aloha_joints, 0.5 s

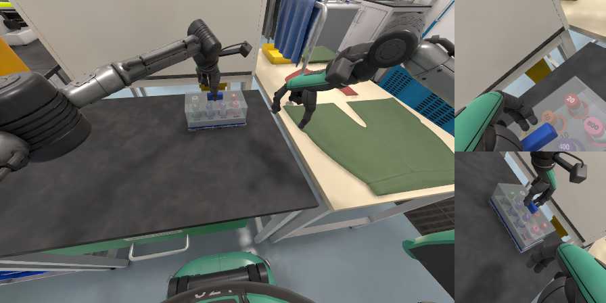R joints 54 73 -30 125 79 -75 15, 467 -234 984, -1 -1 -100, 87 49 -1, 70, tips 15 4 124, 24 89 125, 6 89 125, -10 40 66, -21 40 59. L joints 96 7 -82 61 54 -71 56, 676 -42 940, 1 -3 -100, -100 3 -1, 36, tips 15 -22 124, 24 -72 125, 6 -72 125, -10 -40 66, -21 -40 59. Torso joints 207. Base. Head -8 42. Camera 154 -12 1249, 61 -10 -78, -14 -99 2
[1.682, 0.119, -1.436, 1.062, 0.938, -1.236, 0.986, 0.37, 0.015, -0.022, 0.124, 0.024, -0.072, 0.125, 0.006, -0.072, 0.125, -0.010, -0.040, 0.066, -0.021, -0.040, 0.059, 0.942, 1.268, -0.515, 2.180, 1.384, -1.310, 0.265, 0.73, 0.015, 0.004, 0.124, 0.024, 0.089, 0.125, 0.006, 0.089, 0.125, -0.010, 0.040, 0.066, -0.021, 0.040, 0.059, 0.207, 0.000, 0.000, 0.000, -0.138, 0.733]

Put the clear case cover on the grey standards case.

[1.740, 0.179, -1.387, 1.166, 0.970, -1.334, 0.961, 0.37, 0.015, -0.022, 0.124, 0.024, -0.073, 0.125, 0.006, -0.072, 0.125, -0.010, -0.040, 0.066, -0.021, -0.040, 0.059, 0.944, 1.266, -0.516, 2.181, 1.382, -1.312, 0.267, 0.73, 0.015, 0.004, 0.124, 0.024, 0.089, 0.125, 0.006, 0.090, 0.125, -0.010, 0.040, 0.066, -0.021, 0.040, 0.059, 0.207, 0.000, 0.000, 0.000, -0.138, 0.733]
